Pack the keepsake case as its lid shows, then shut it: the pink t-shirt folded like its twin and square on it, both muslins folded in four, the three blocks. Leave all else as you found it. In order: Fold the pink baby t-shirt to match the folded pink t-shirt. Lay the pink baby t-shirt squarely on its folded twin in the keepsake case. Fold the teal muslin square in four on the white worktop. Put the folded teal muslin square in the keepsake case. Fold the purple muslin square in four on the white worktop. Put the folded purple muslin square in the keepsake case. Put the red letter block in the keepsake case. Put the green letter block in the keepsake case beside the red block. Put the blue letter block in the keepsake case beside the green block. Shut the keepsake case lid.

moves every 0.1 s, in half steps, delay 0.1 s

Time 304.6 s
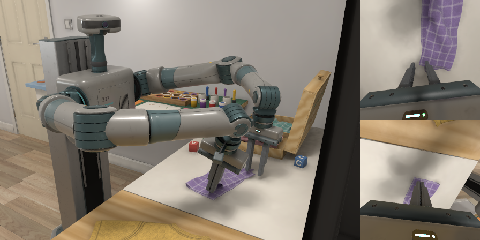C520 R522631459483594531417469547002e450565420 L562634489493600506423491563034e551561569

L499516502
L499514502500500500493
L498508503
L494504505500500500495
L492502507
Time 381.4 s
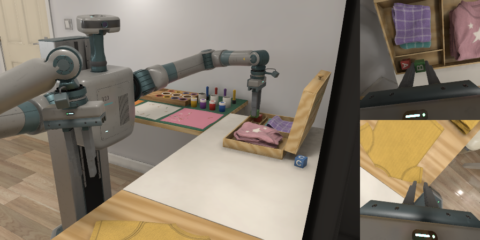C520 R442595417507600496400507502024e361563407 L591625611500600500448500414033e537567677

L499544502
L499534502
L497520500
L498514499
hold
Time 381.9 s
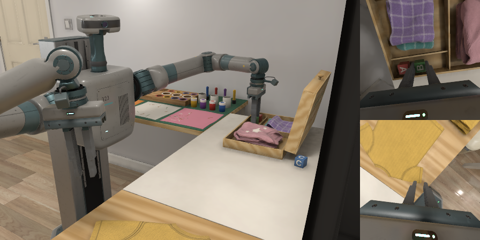C520 R442595417507600496400507502024e361563407 L591633611500600500448500414033e537569677

hold
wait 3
L499500502500500500510
L499500502500500500508
hold
hold
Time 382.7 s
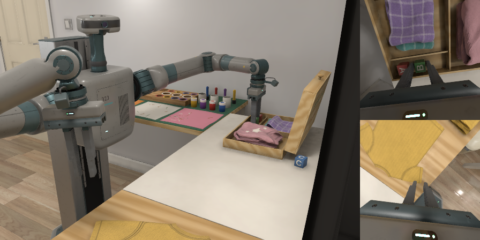C520 R442595417507600496400507502024e361563407 L591633611500600500448500415041e537569677

L497492500
L497484500
L497472500
L497458498
L497442498
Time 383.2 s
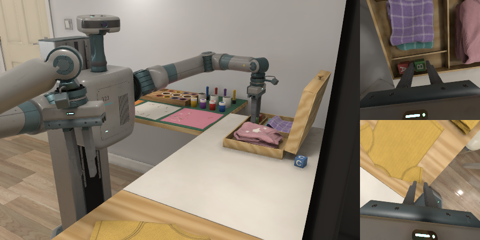C520 R442595417507600496400507502024e361563407 L591629611500600500448500414041e537569677

L495428496e502472491
L496436499
L496458499
hold
hold
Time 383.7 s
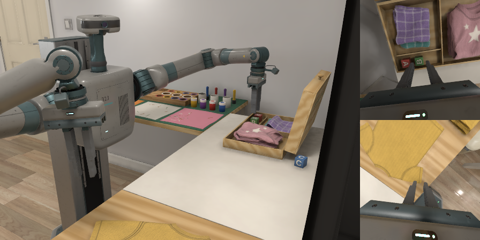C520 R442595417507600496400507502024e361563407 L590619610500600500448500414041e537565676

hold
L493478490500506500500
L486458479500510500503
L481448466500514500500
L477454460500516500500
L474464451501522498500
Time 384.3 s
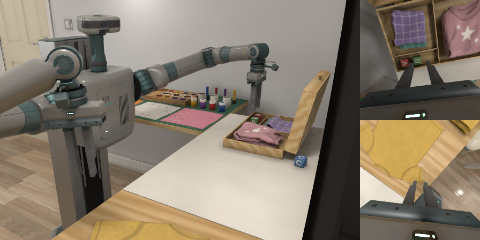C520 R442595417507600496400507502024e361563407 L588612606500600500443500418044e539562673

L473472442502530497500
L469476432505536496500
L467480420505538496500e525466446
L465482409505538496500e527460438
L465482404502538497500
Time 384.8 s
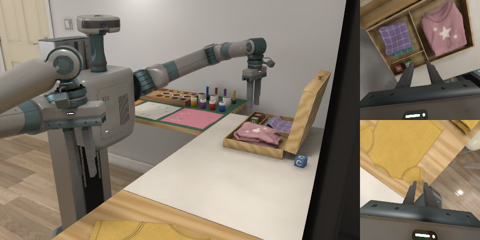C520 R442595417507600496400507502024e361564407 L582607592503600502425504434044e543555664

L464484398502538497500
L466486395502538497500
L467490393504538495500
L471490396504538495503
L473494400502538497500e523472410
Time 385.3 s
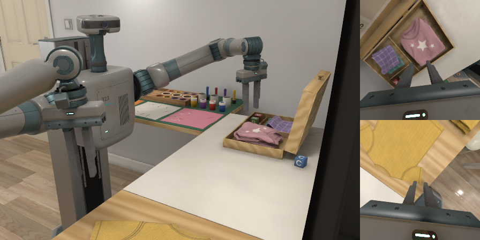C520 R442595417507600496400507502024e361563407 L575604569507600504410508458045e550549646

L476494402502538497500
L478496406505538496500
L481498406508538496500
L483500405510538497500
L486500402511538498500
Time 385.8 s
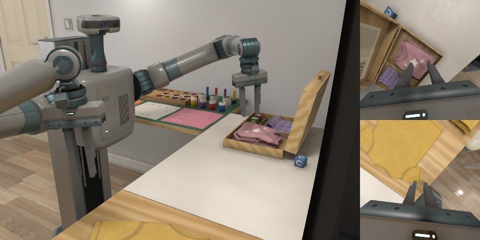C520 R442595417507600496400507502024e361563407 L570604548511599507402511486047e553544625

L487500400511538498500
L487500400511538496500e499488384
L493500402511536496500e494490388
L498500406511536496500e490494393
L506502415510538497500e490502400
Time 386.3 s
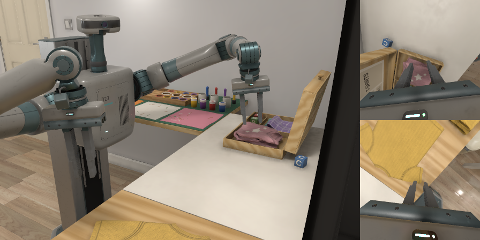C520 R442595417507600496400507502024e361563407 L568604526515598512402513515047e553541601

L515502424510538497500
L525502436510538497500
L534502445511536496500
L548504456512534497500
L560508460514530498500
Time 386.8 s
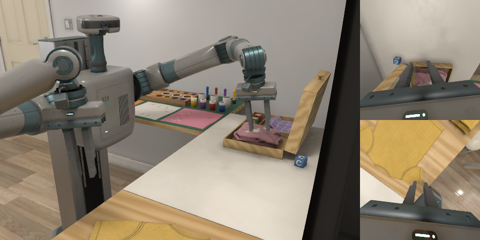C520 R442595417507600496400507502024e361563407 L573605510520597515410512543047e550543584

L574512461517526498500
L583516459517524498500
L587518460517524498500
L585520463517524498500
L575522474518524496500
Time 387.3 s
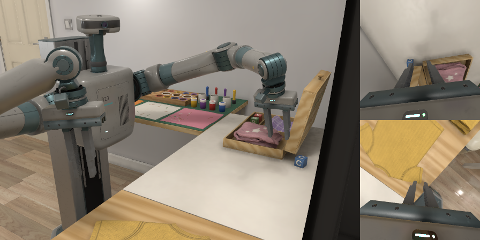C520 R442595417507600496400507502024e361563407 L589608501524594523421505561047e546549564

L562524484518524496500
L545526496
L534526505
L526528515
L523528520
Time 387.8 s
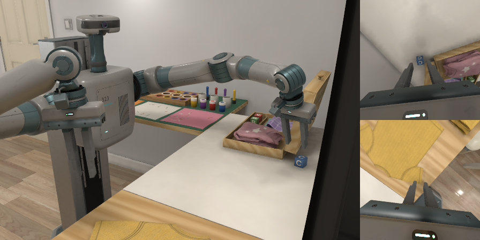C520 R442595417507600496400507502024e361563407 L601614498528592529429500570047e543556555

L514520518
L504510511500502500500
hold
hold
hold
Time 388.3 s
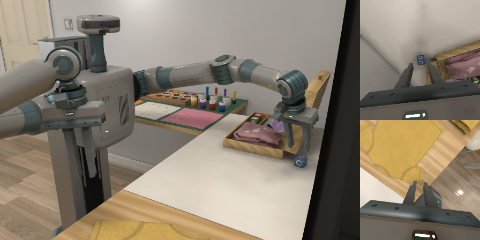C520 R442595417507600496400507502024e361563407 L603617500529591529429500571047e544557557

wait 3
L499498504
L501498506
hold
L499498504
hold
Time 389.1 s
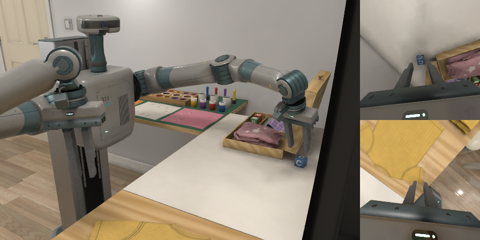C520 R442595417507600496400507502024e361563407 L604617501529591529429500571047e544557557

hold
L502512507
L506526509
L509536514
L509538514
L509536514
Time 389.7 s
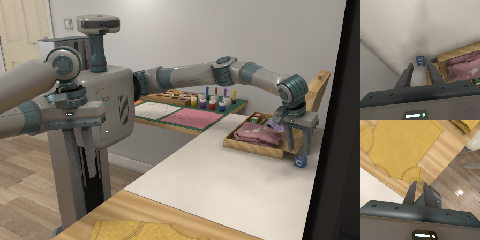C520 R442595417507600496400507502024e361563407 L605623502529591529429500571047e546560559

L510536513
L510536513
L510538513
L509536514
L508534513500500500476
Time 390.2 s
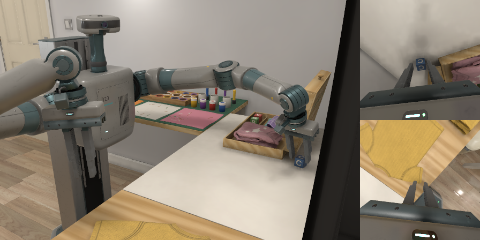C520 R442595417507600496400507502024e361563407 L607631504529591529429500571047e548564561

L504524511
hold
L501512508500500500490
L501512508500500500490
hold
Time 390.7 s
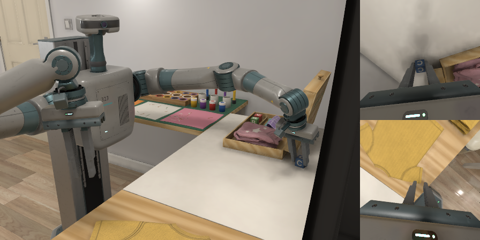C520 R442595417507600496400507502024e361563407 L608633505529591529429500571033e548565561

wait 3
L498500506
L496488502
L491476498
L488462493
L484454488
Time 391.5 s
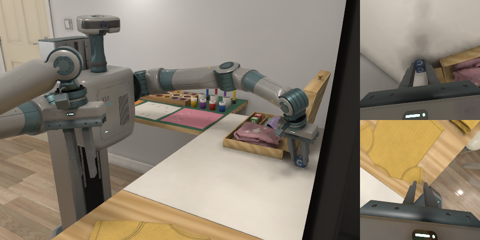C520 R443595417507600496400507502024e362563407 L607631505529591529429500571033e548563561

L482452487
L480448483
L476444479500502500500
L470440477500504500500
L466436479500506500500
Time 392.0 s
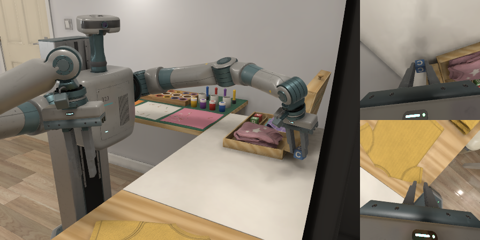C520 R442595417507600496400507502024e361563407 L603620501529591529430500571033e545558558

L465440484
L463450492500506500500
L454462511500516500500
L446472529500530500500
L428476549499538502500e533450607
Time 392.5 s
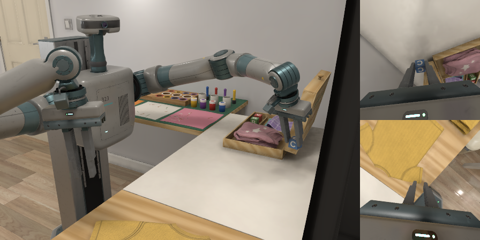C520 R442595417507600496400507502024e361563407 L595609498532591526435500576033e545549564

R499496504498500499500 L414482561499540502500
L407486568500540503500
L410490567500540503500
L424494568500538503500
L442498571500534503500
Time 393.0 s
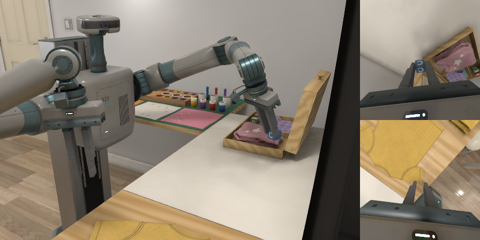C520 R442595417508600496400508502024e361564407 L577606511539591515461501592033e551541588

L459500582502532501500
L473502592502530501500
L487502605502530501500
L497502615500528503500e505512634
L503504620500528503500e499516642
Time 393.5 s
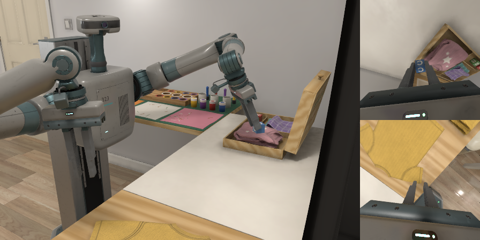C520 R442595417508600496400508502024e361564407 L570606529541591506485501599033e553541613

L509504622502528501500
L511504618502530501500
L512504614500530500500
L513504610500528500500
L513504607500528500500
